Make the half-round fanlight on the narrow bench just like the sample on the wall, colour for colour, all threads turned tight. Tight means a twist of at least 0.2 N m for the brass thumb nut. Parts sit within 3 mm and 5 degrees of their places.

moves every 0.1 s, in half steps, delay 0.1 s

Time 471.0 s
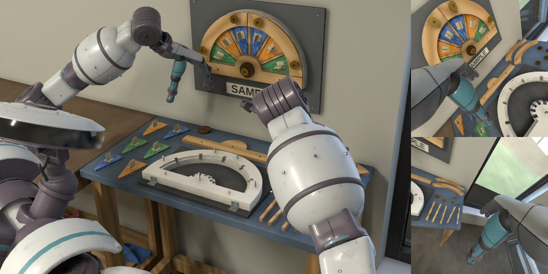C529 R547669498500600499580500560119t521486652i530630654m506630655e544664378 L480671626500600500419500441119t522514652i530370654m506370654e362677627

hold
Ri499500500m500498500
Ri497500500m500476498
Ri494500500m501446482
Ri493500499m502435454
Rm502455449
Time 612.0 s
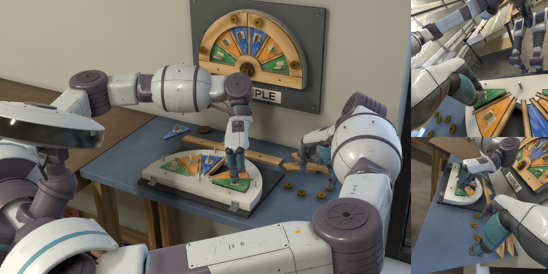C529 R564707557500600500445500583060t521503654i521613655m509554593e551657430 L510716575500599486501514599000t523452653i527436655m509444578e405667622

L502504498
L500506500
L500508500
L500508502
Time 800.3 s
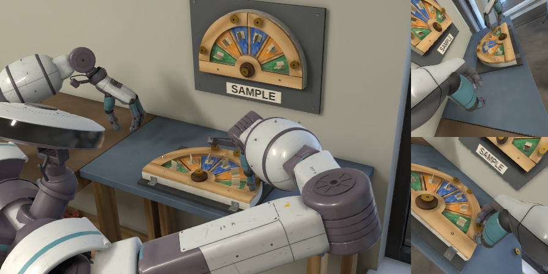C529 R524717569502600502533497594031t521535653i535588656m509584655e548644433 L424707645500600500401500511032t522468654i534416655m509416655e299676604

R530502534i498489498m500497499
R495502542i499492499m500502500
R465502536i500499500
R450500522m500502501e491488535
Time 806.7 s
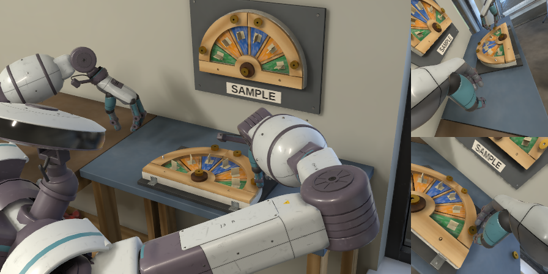C529 R528717574501600501534498594025t519533653i534579654m509579654e547644436 L425706644500600501401500511032t522468654i534416655m509416655e299676605

R449500514e494494528
R472496500t510508500i500501500e498494504
R503496484t505506499i500499500m500498500
R520490475t501504500
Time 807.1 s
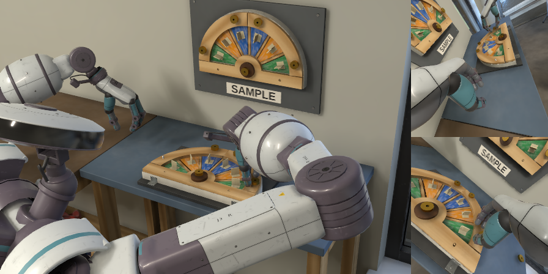C529 R520717575502600502534498594026t522535653i534580654m509581655e546642441 L424707645500600501401500511032t522468654i534416655m509416655e299676604

R518490477t500506499i500497500m500497499
Rt500510498i499495499m500496498
Rt500510497i499494498m500495498
R498500502t499496501i500501500m500501501
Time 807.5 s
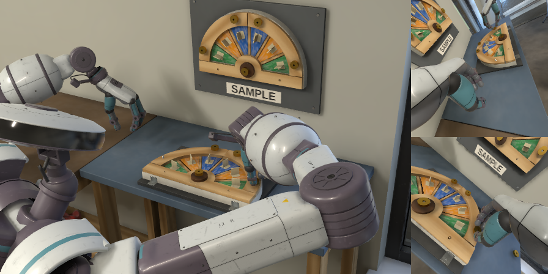C529 R523715572502600502534498594013t522543652i533576654m509576653e547642436 L424706644500600501401500511032t522468654i534416655m509416655e299676605

Rt499494502
Rt499494502
hold
hold
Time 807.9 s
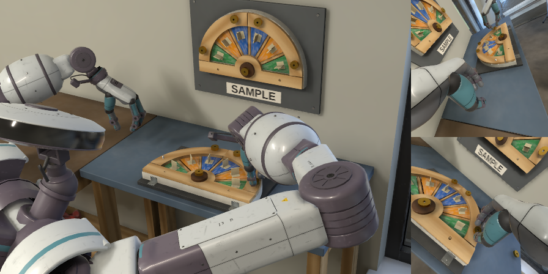C529 R523715572502600502534498594019t521538653i533578654m509578654e547642436 L424706644500600501401500511032t522468654i534416655m509416655e299676605

hold
Rt500502500i500498500m500497500
R502500498t500504499i500499500m500498499
Rt501513497i499496499m500495498
Rt500502500i500499500m500498500
Rt500500501i501497501m500501501
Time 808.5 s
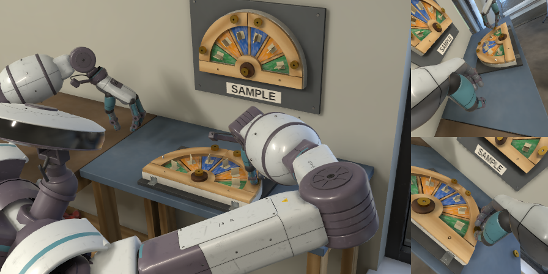C529 R524715572502600502534498594009t522546652i533575654m509576654e547642435 L424706644500600501401500511032t522468654i534416655m509416655e299676605

Rt499499502i501498501
Rt500502501i500496500
Rt500504500i500494500
Rt500505500i500494500
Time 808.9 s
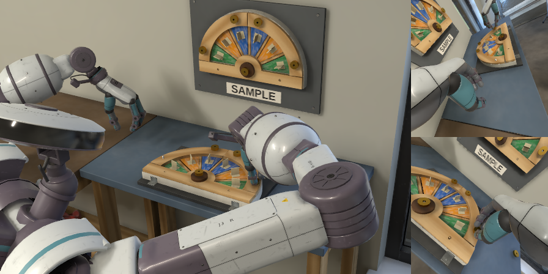C529 R523715572502600502534498594009t521545654i534572655m509577655e547642435 L424706644500600501401500511032t522468654i534416655m509416655e299676605

Rt500506500i500494500
Rt500504499i499495499m500499499
Rt501512496i498492497m500493498
Rt503521492i497487495m499487496
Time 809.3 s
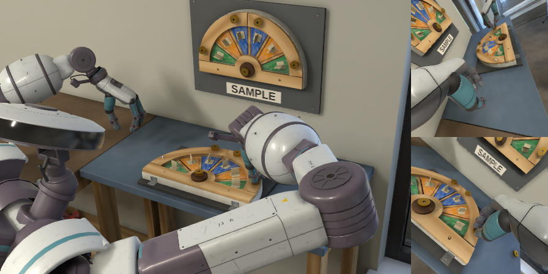C529 R523715572502600502534498594002t521550653i534568656m509576654e547642435 L424706644500600501401500511032t522468654i534416655m509416655e299676605

R500504498498504500500t503526488i496484493m499485494
R500504498498516500500
R500506498498532500500
R500506498500540500500t504526489i496485494e490482529
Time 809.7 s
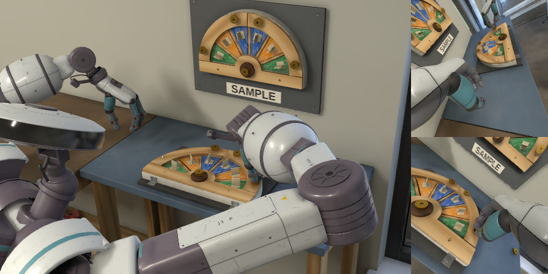C529 R523715572502600502540498591000t521551653i534567655m509575655e547641436 L424706644500600501401500511032t522468654i534416655m509416655e299676605

R500506498498542500500
R500508498498542500500
R500508498498544502500
R500508498498544502500e487484539
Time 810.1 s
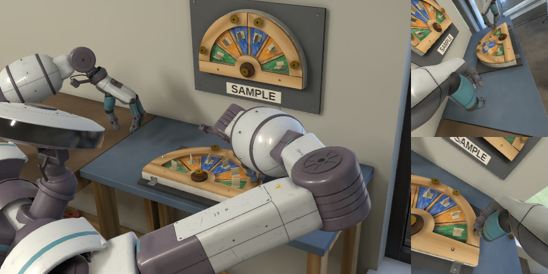C529 R523714572502600502565497576000t520551653i534567655m509575655e545638442 L424706644500600501401500511032t522468654i534416655m509416655e299676605

R500508498498542500500e485482541
R500508498496542500500e483484547
R500508496496540500500e485490543
R500508496498528500500
